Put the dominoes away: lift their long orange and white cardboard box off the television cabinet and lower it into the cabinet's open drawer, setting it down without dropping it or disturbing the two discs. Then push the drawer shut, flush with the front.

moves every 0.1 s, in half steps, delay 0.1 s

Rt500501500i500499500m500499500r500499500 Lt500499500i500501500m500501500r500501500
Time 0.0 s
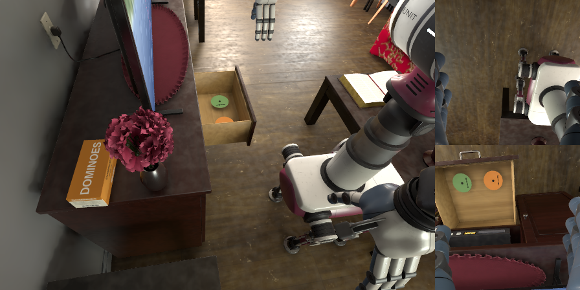C554 R545607466500600500516500401126t500425645i523574647m500574647r477574647e579498415 L566601276500600500484500599126t500576645i523426647m500426647r477426647e634521241

R499504502498506499500t500503501 L487496502500502503500t500491500i500509500m500509500r500509500
R496510505497514497500t500514505i500493503m500493503r500493503 L466492505502508510500t500488500i500512500m500512500r500512500
R492516509497522497500t500504502i500498501m500498501r500498501 L443488509501512517500t500489500i500511500m500511500r500511500
R490518512495530496500t500515504i500492502m500492502r500492502 L424484509502514523500t500491500i500511500m500511500r500511500
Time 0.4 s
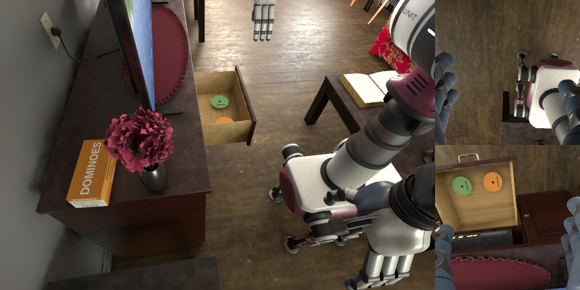C554 R544608467501600499509499400122t500431647i523570648m500570648r477570648e578499416 L562600277495600501488499599113t500567645i523436647m500436647r477436647e633521242

R490520515494534495500t500526504i500487503m500487503r500487503 L411480511503518527500t500493500i500510500m500510500r500510500
R490522515494536495500t500531503i500485503m500485503r500485503 L402476510505520531500t500494500i500504500m500504500r500504500
R490524515494536495500t500488495i500505497m500505497r500505497 L397476512504520532500t500494500i500504500m500504500r500504500
R490522515494538495500t500489497i500505498m500505498r500505498 L397476512504520532500t500499500i500501500m500501500r500501500
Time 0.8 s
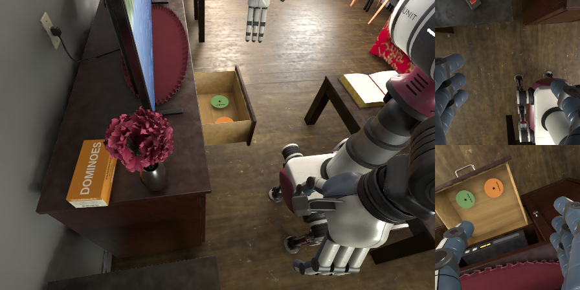C554 R542612470504600494484494402086t500454652i523558651m500558651r477558651e572505418 L542595279477597505502495600096t500559646i523445647m500445647r477445647e627520244

R488522514494538495500t500475494i500512496m500512496r500512496 L397476512504522532500t500491501i500508500m500508500r500508500
R488524514493536496500 L396474511505522534500t500498499i500502500m500502500r500502500
R490524515493536496500e481522531 L396476511504520535500t500498500
R490524515494536495500e482522530 L396476511504520535500t500487499i500506500m500506500r500506500
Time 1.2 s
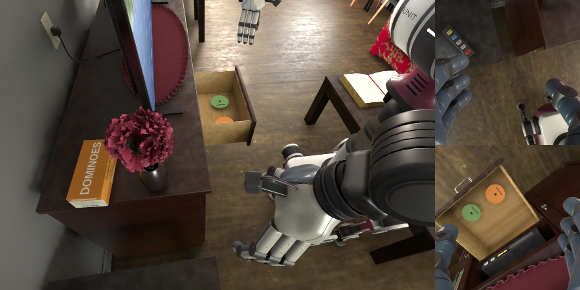C554 R540617473505599488457491410120t500431646i523569647m500569647r477569647e567511423 L520590282457589513519494598086t500554646i523450647m500450647r477450647e619523247

R490522515494536495500t500498499 L395476512505520534500t500500499i500499500m500499500r500499500
R490522515494538495500 L396476511505520534500
R491522513494536495500 L400476509504518532500
R491522513495534496500 L406478509502518531500
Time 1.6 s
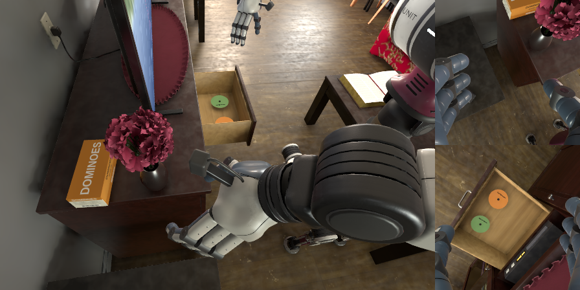C554 R538622476505598482434490426123t500429645i523570647m500570647r477570647e563516429 L497585285441577524534497594084t500552645i523449647m500449647r477449647e609529250

R492520512495530496500 L418482509503516527500
R491516511496526499500 L434486507505512522500
R495510506496518499500 L458490503503506515500
L483494501
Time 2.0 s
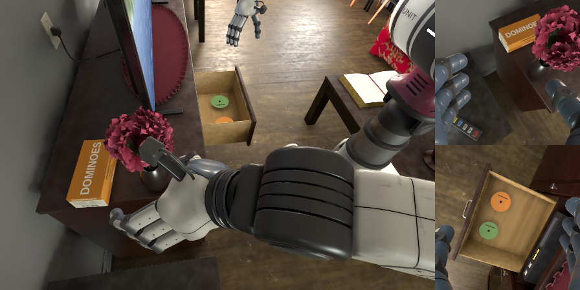C554 R536626478503597477420489442123t500429645i523570647m500570647r477570647e561521433 L481581287432566532544502590087t500553645i523449647m500449647r477449647e600537255

hold
hold
hold
R500502500 L500502500
R500508500 L500508500
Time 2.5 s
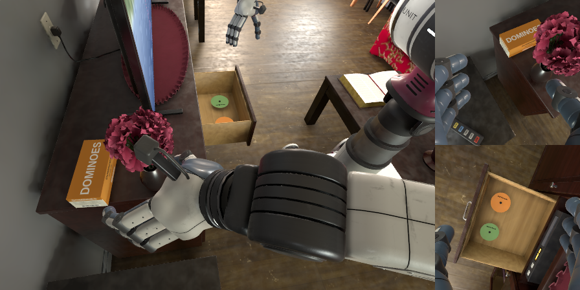C554 R536626478503597477419489443123t500429645i523570647m500570647r477570647e560521434 L480580287431565532544502590087t500554645i523449647m500449647r477449647e599538256

R500516500501500498500e492526488 L498518499e500524494
R500528500e487542481 L498530499e498540490
R500538500e486550483 L498544499e496550489
R500544500e484552489 L497548500e495550488
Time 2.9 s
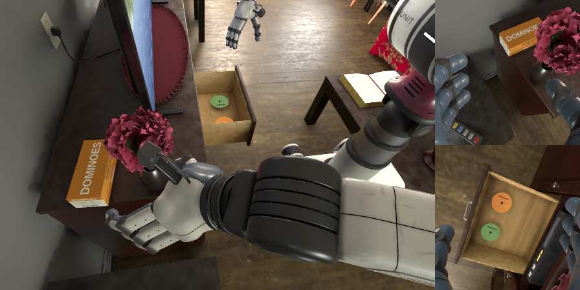C554 R536630478504597477419490443123t500429645i523570647m500570647r477570647e559526432 L480585287431565532544503590087t500554645i523449647m500449647r477449647e599543255

R502554501e478560489 L499558502501502498500e493554486
R500556500501500498500e476562488 L497558500e493556486
R498544499e479548490 L497546500e496544486
R500540500e480544493 L500542500e495540485
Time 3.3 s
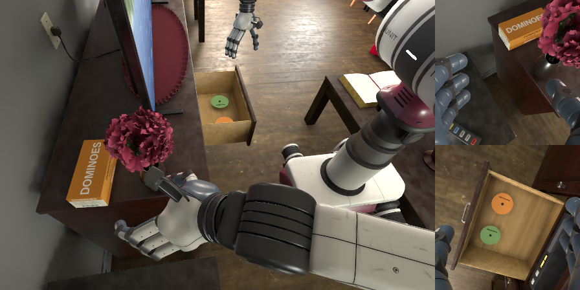C554 R536641478504597478419490443123t500429645i523570647m500570647r477570647e554539429 L480596287431565533544502590087t500554645i523449647m500449647r477449647e598554252

R502544501498500499500e477550493 L500544500501500498500e493546484
R498544499e475550492 L498548499e493546484
R498540499e477544490 L497542500e493540484
R502540501e475546492 L500540500500500500500e493542484
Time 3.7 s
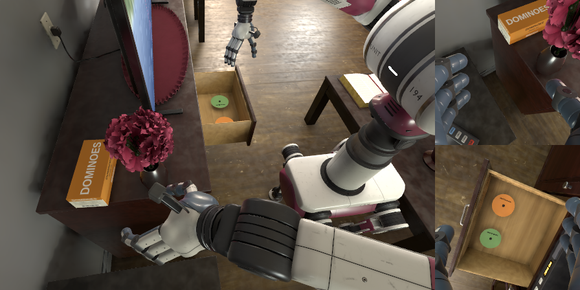C554 R536650478505597477418491443123t500429645i523570647m500570647r477570647e550549428 L479606287432565533544501590087t500554645i523449647m500449647r477449647e596564248

R502538501e475542492 L500540500e493540484
R500538500501500498500e475542492 L497542500e493538484
R500538500e472542492 L500540500e492538482
R500542500e468548494 L500542500e491544479
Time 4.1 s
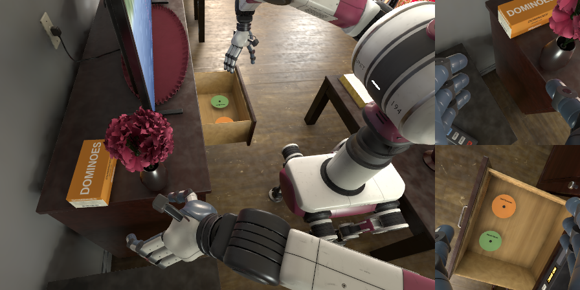C554 R536658478505597478418491443123t500429645i523570647m500570647r477570647e545558426 L479615287432566533544501590087t500554645i523449647m500449647r477449647e595572245

R500544500498500499500e467552493 L500546500500500497500e491550479
R498540499e468548494 L500542500e493546481
R500538500e468546494 L500536500e493542481
R502542501e466552494 L502540501e493546481
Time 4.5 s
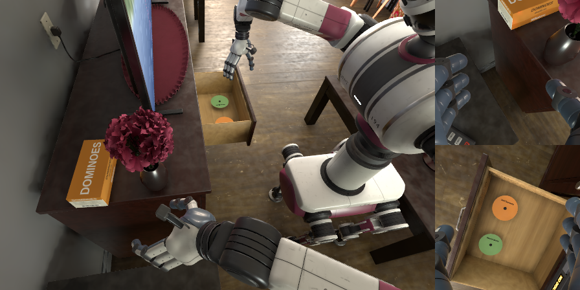C554 R536667478506597478418492443123t500429645i523570647m500570647r477570647e538568424 L479624287432566533544501590087t500554645i523449647m500449647r477449647e593581241

R500542500e466552494 L499542502e493548481
R500538500e468548494 L500536500e496546480
R500534500e470544495 L503530500500500503500e497542482
R500536500500500503500e469546497 L502532501e497542482
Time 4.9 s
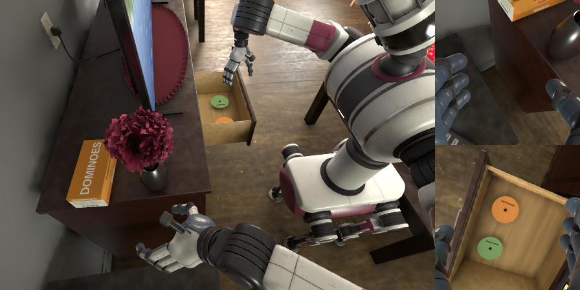C554 R536676478506597477418492443123t500429645i523570647m500570647r477570647e531579423 L479633287433566532544501590087t500554645i523449647m500449647r477449647e592591236

R500538500e467550495 L502534501e494546482
R500534500e467550495 L500528500e496548483
R500524500499500502500e474542496 L502516501500502503500e497542485
R500514500e483526498 L504506501e501524490
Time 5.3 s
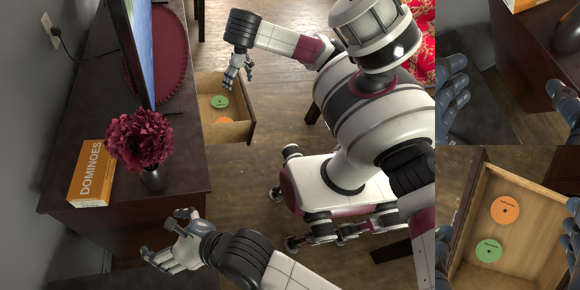C554 R536683478505597478418491443123t500429645i523570647m500570647r477570647e524589422 L480639287432566532544501590087t500554645i523449647m500449647r477449647e591601233

R500504500499500502500e493510499 L504496501500500503500
hold
L500502500
R500504500500500500500
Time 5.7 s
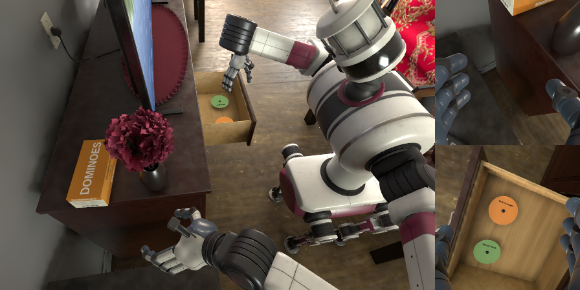C554 R536684478503597477419489443123t500429645i523570647m500570647r477570647e522592422 L480638287430564533544502590087t500554645i523449647m500449647r477449647e592603231

hold
hold
L476498503499502504500
L451494508501506508500
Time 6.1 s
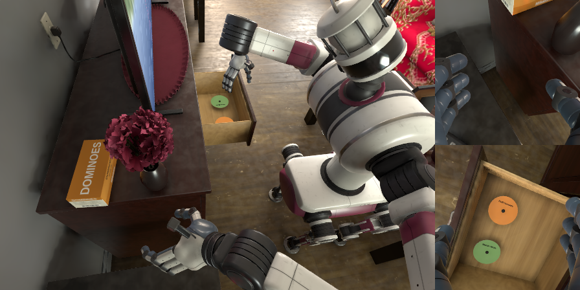C554 R536685478503597477419489443123t500429645i523570647m500570647r477570647e522592422 L480639287430564533544502590087t500554645i523449647m500449647r477449647e592603231

L427492514502508513500
L411488518503508518500
L398488523503510521500
L393490530502510523500
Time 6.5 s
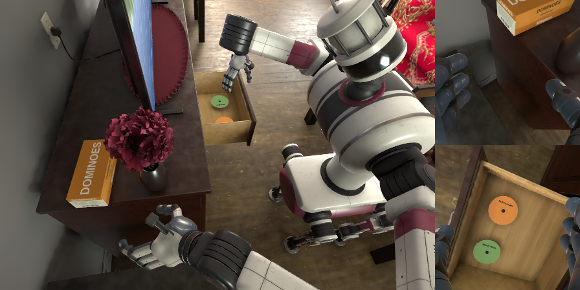C554 R536685478503597477419489443123t500429645i523570647m500570647r477570647e522592422 L466637290427557537548505587087t500554645i523449647m500449647r477449647e581604236

L392494534500508524500
L392494539499508523500
L394498544498506524500
L397502549496506526500
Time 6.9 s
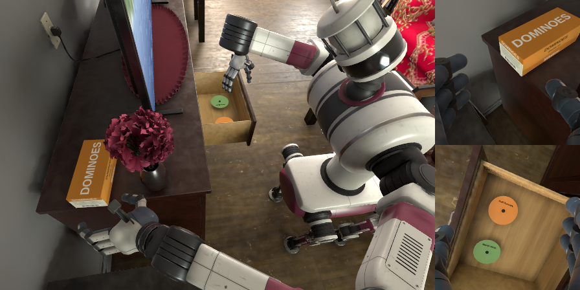C554 R536685478503597477419489443123t500429645i523570647m500570647r477570647e522592422 L443635297422546543554513583087t500554645i523449647m500449647r477449647e564610248

L409506551496504526500
L420508550496502523500
L438508542497500519500
L456508533497498513500
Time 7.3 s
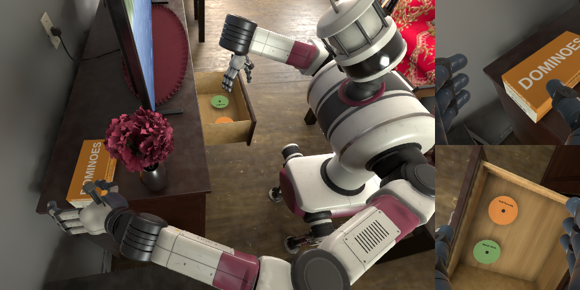C554 R536685478503597477419489443123t500429645i523570647m500570647r477570647e522592422 L424635307418534546554524581087t500554645i523449647m500449647r477449647e550619265

L476504519
hold
hold
hold
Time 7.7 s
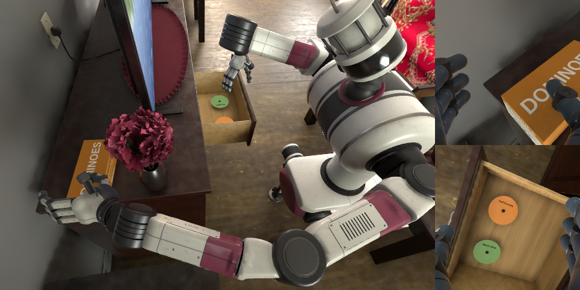C554 R536685478503597477419489443123t500429645i523570647m500570647r477570647e522592422 L418636312416530545552528580087t500554645i523449647m500449647r477449647e545622272

L493506515
L485510530
L480516541503502500500
L479518543
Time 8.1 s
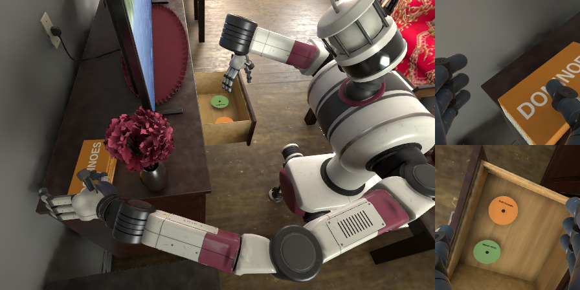C554 R536685478503597477419489443123t500429645i523570647m500570647r477570647e522592422 L416637315415529545552528581087t500554645i523449647m500449647r477449647e544623276

L479522543
L483524538501500498500
L489526528
L494524513
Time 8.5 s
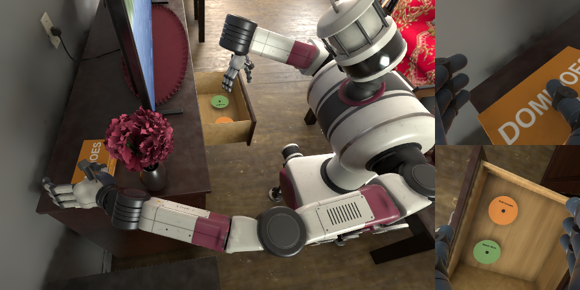C554 R536685478503597477419489443123t500429645i523570647m500570647r477570647e522592422 L412641324416529546553526580087t500554645i523449647m500449647r477449647e540625287

L498522506
L500518500
L500514500
L500512494
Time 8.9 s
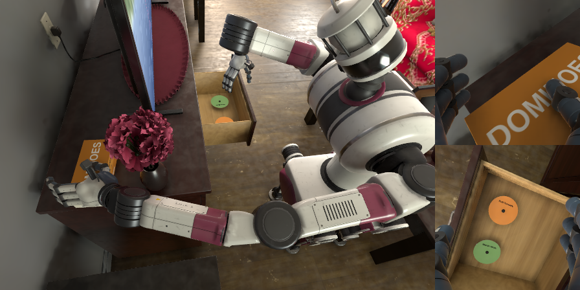C554 R536685478503597477419489443123t500429645i523570647m500570647r477570647e522592422 L412645326416529546553526581087t500553645i523449647m500449647r477449647e540628290

L502512489
L505510478
L509510465
L510510458
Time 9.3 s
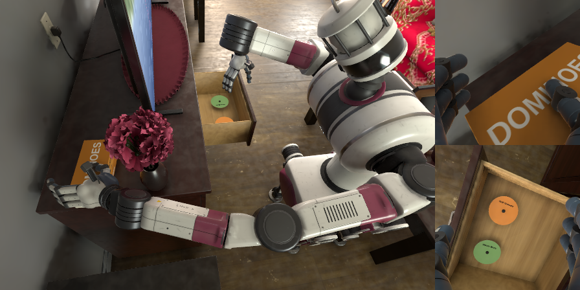C554 R536685478503597477419489443123t500429645i523570647m500570647r477570647e522592422 L412645324416528546553524581087t500553645i523449647m500449647r477449647e540628288

L510510458t500502501
L510510461
L509510465
L507510474
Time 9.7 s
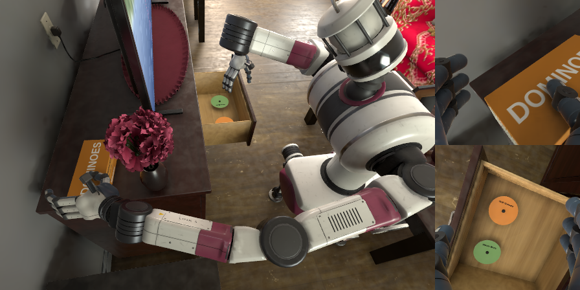C554 R536685478503597477419489443123t500429645i523570647m500570647r477570647e522592422 L414645317416528546553524581088t500554645i523449647m500449647r477449647e542629281

L503512484
Lt500500499
Lt500499499
hold
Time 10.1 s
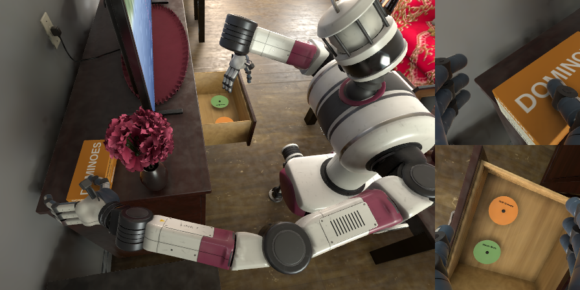C554 R536685478503597477419489443123t500429645i523570647m500570647r477570647e522592422 L415645314416528546553524581088t500555645i523449647m500449647r477449647e543629279

hold
L498498496504498498500t500509500i500491500m500491500r500491500
L496490499514496496500t500521499i500485500m500485500r500485500
L487492515522492495500t500523498i500482500m500482500r500482500
L478500529529488493500t500513499i500488499m500488499r500488499
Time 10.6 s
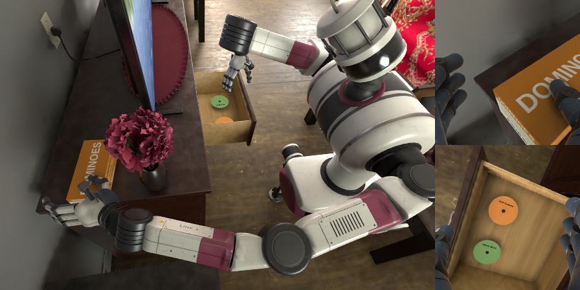C554 R536685478503597477419489443123t500429645i523570647m500570647r477570647e522592422 L415645314416527547552519583103t500562645i523441647m500441647r477441647e543629279

L481512528533488489500t500504500
L487512518534490487500
L495510515535490490500t500498501
L497512516533492492500
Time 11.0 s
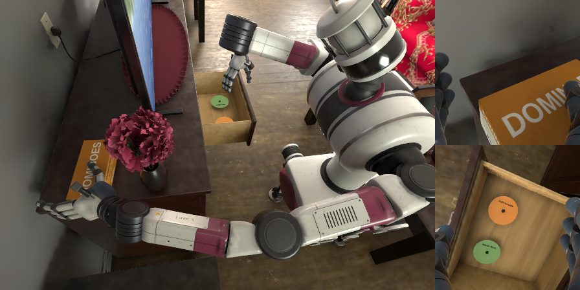C554 R536685478503597477419489443123t500429645i523570647m500570647r477570647e522592422 L411645319414523546546495589126t500574644i523429646m500429646r477429646e541631287

L501514517526498491500
L504510514518504492500
L513504509511510493500
L522500508505516497500
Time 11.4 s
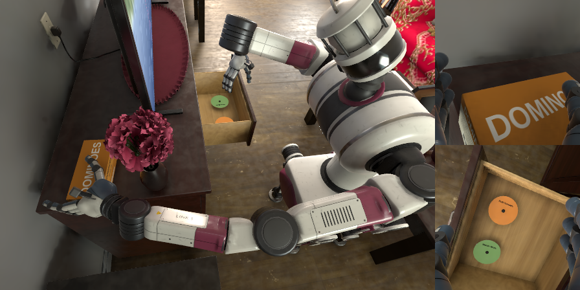C554 R536685478503597477419489443123t500429645i523570647m500570647r477570647e522592422 L411647322414519548543475587126t500573645i523429646m500429646r477429646e540633289

L529500506503520500500
L533500505501524498500
L536500507500526497500r500501501
L536502504497524497500
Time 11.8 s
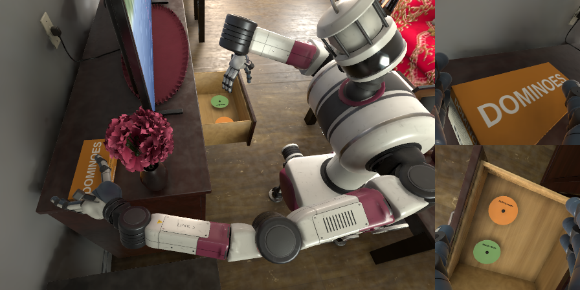C554 R536685478503597477419489443123t500429645i523570647m500570647r477570647e522592422 L417647324422519560554472579126t500573645i523429646m500429646r477427646e542635286

L531510503493522502500r500504502
L527518502489520504500r500505502
L521526503485518508500r500505502
L514532502482514511500r500505502
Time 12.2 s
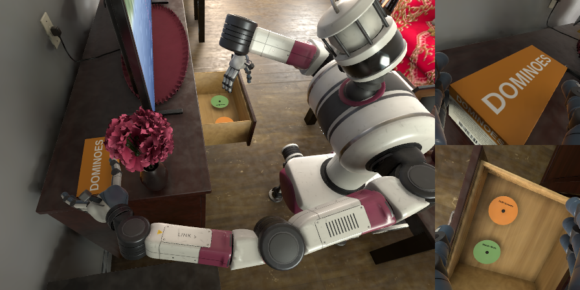C554 R536685478503597477419489443123t500429645i523570647m500570647r477570647e522592422 L424649325432522570566476571126t500573645i523429646m500429646r477426646e543635283

L509532502482510511500r500505502
L506526502487508510500r500505502
L503516503492504506500r500505501
Lr500505501
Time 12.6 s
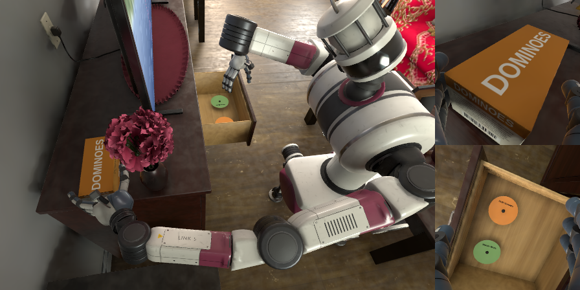C554 R536685478503597477419489443123t500429645i523570647m500570647r477570647e522592422 L426655325436525573573491567126t500573645i523429646m500429646r477428647e543637284

Lr500505501
L500500500
hold
Lt500495500i500506500m500506500r500501500
Lr500500501
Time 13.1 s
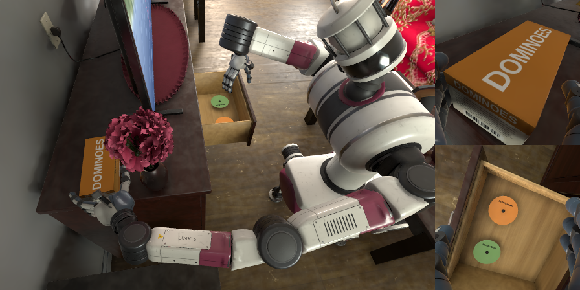C554 R536685478503597477419489443123t500429645i523570647m500570647r477570647e522592422 L426656325436525573574492567126t500573645i523429646m500429646r477430647e543637284

Li500505500m500505500r500499500
L500498500t500497500i500505500m500499500r500501500
Lt500497500i500505500r500500499
Lt500497500i500505500r500499500
Li500499500r500499500
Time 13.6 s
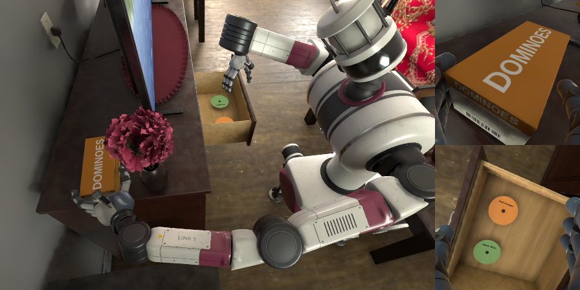C554 R536685478503597477419489443123t500429645i523570647m500570647r477570647e522592422 L426655325436525573574492567116t500566645i523438646m500432646r477429646e543637284

Lt500498499i500499500
Lt500498499
hold
Lt500498500
Lt500498500
Lt500501500i500501500m500501500r500501500
Lt500498502i500503501m500504501r500503501
Lt500492502i500507501m500507502r500507502
Lt500484503i500510502m500510503r500510503
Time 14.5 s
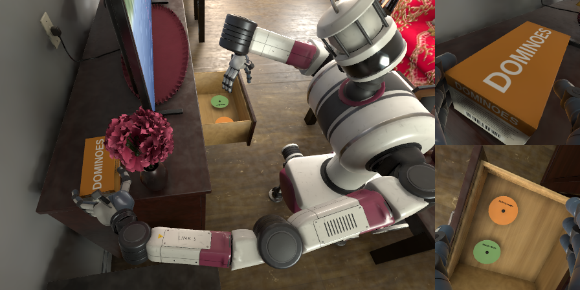C554 R536685478503597477419489443123t500429645i523570647m500570647r477570647e522592422 L426655325436525573574492567111t500562645i523438647m500433647r477430647e543637284

Lt500484501i500510501m500510502
Lt500485501r500508502
hold
Lt500485501m500508501r500508502
Lt500484500i500507501r500508501
Lm500508501r500509501
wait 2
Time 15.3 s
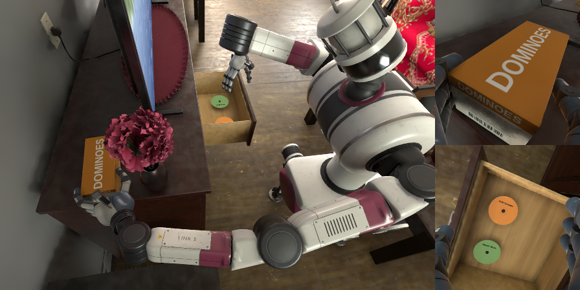C554 R536685478503597477419489443123t500429645i523570647m500570647r477570647e522592422 L426655325436525573574492567101t500558646i523444647m500439647r477435647e543637284

L500500500
L501500496
L500500487
L502500476t500482500i500508500m500508501r500509501
L506500466
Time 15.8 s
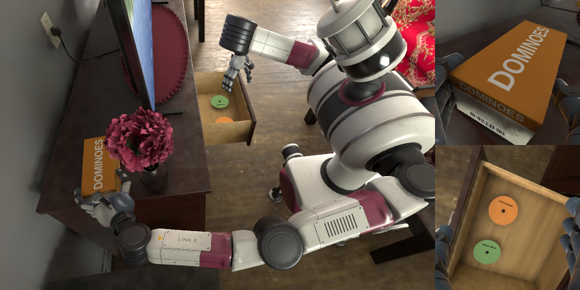C554 R536685478503597477419489443123t500429645i523570647m500570647r477570647e522592422 L426655323437525573574492567098t500557646i523446647m500440648r477437648e543637284

L508500457
L509500455t500482500i500506501m500507501r500507501
L508500457i500507501r500507501
L507500464
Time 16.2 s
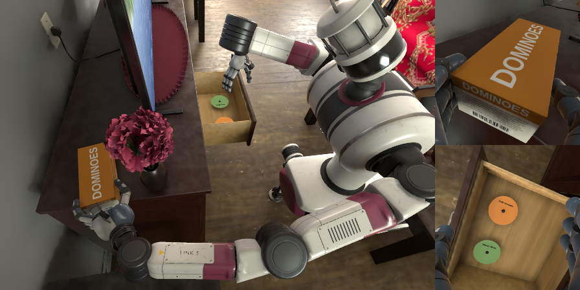C554 R536685478503597477419489443123t500429645i523570647m500570647r477570647e522592422 L428655315436525573574492567093t500554646i523448647m500443648r477439648e544637280

L505500473t500483499i500508500m500507500r500508501
L504500483
hold
hold
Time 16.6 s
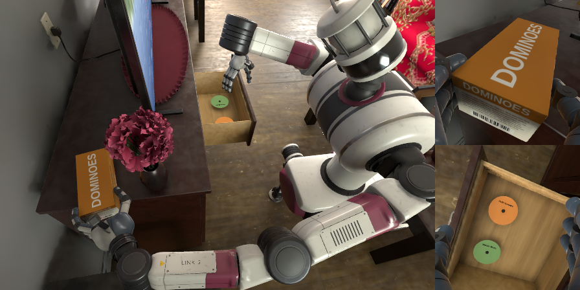C554 R536685478503597477419489443123t500429645i523570647m500570647r477570647e522592422 L429655310436525573574492567092t500554646i523448647m500444647r477440647e545637277

hold
Lt500491500i500504500m500503500r500504500
Lt500501500i500501500m500501500r500501500
Lt500502500i500499500m500499500r500499500
L500498500t500503500i500497500m500497500r500497500
Lt500503500i500496500m500496500r500496500
Lt500507500i500491500m500494500r500494500
Lt500507500i500492500m500496500r500496500
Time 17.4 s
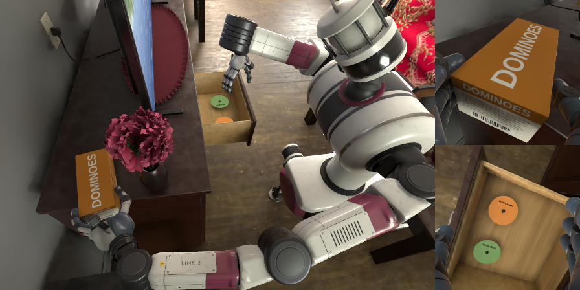C554 R536685478503597477419489443123t500429645i523570647m500570647r477570647e522592422 L429655310436525573574492567098t500557645i523446647m500441647r477436647e545637277

Li500494500r500499500
Lr500504500
Lr500505500
L500500497
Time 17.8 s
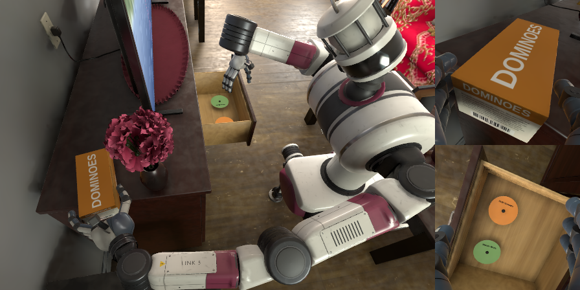C554 R536685478503597477419489443123t500429645i523570647m500570647r477570647e522592422 L429655310436525573574492567108t500563645i523438647m500437647r477435647e545637277

L502498494t500501500
L505496488501500498500
L508496481503500497500
L510494477509498492500
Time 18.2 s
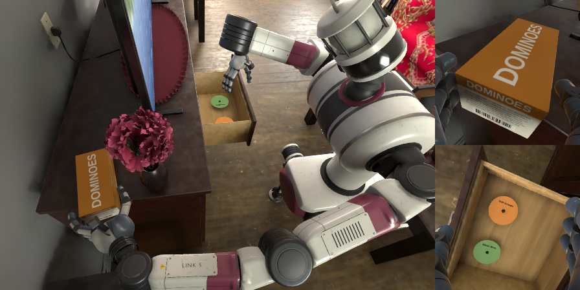C554 R536685478503597477419489443123t500429645i523570647m500570647r477570647e522592422 L430655308436525573574491567109t500564645i523438647m500437647r477438647e546637276

L510496477520496483500
L508498481528494479500
L506500487531492476500
L506502490532492475500
